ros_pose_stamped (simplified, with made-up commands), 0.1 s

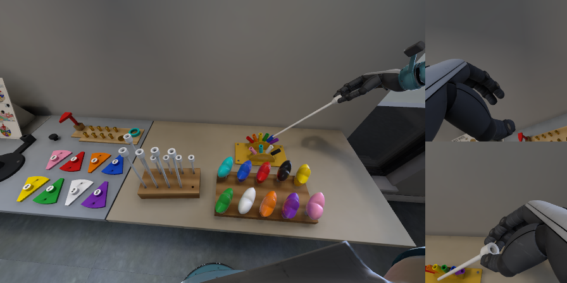R 482 -535 325, 20 64 -74, 83 -51 -22, 11, tips 15 33 124, 24 59 126, 7 59 125. L 507 300 656, 35 0 -94, -94 0 -35, 36, tips 15 -21 124, 24 -72 125, 7 -72 125. Base. Head -13 48. Camera 125 -18 624, 65 -15 -74, -23 -97 0
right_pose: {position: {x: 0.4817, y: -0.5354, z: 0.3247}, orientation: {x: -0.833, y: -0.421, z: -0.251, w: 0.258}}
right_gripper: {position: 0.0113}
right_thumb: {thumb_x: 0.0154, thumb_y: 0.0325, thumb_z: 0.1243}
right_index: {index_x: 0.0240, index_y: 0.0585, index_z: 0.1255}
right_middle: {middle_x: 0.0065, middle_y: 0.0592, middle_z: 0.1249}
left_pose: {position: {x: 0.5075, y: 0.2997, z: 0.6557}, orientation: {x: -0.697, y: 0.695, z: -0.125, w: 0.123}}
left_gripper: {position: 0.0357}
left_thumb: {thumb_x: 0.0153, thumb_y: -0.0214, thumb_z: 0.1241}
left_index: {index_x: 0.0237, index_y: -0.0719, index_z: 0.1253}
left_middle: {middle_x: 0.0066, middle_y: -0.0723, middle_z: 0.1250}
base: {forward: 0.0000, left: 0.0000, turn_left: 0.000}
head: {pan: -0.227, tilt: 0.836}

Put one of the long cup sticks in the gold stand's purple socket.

right_pose: {position: {x: 0.4839, y: -0.5840, z: 0.3101}, orientation: {x: -0.835, y: -0.408, z: -0.254, w: 0.268}}
right_gripper: {position: 0.0000}
right_thumb: {thumb_x: 0.0173, thumb_y: 0.0473, thumb_z: 0.1194}
right_index: {index_x: 0.0222, index_y: 0.0501, index_z: 0.1227}
right_middle: {middle_x: 0.0060, middle_y: 0.0521, middle_z: 0.1220}
left_pose: {position: {x: 0.5076, y: 0.2997, z: 0.6556}, orientation: {x: -0.697, y: 0.695, z: -0.125, w: 0.123}}
left_gripper: {position: 0.0355}
left_thumb: {thumb_x: 0.0154, thumb_y: -0.0219, thumb_z: 0.1243}
left_index: {index_x: 0.0237, index_y: -0.0715, index_z: 0.1253}
left_middle: {middle_x: 0.0064, middle_y: -0.0715, middle_z: 0.1252}
base: {forward: -0.0003, left: -0.0001, turn_left: 0.000}
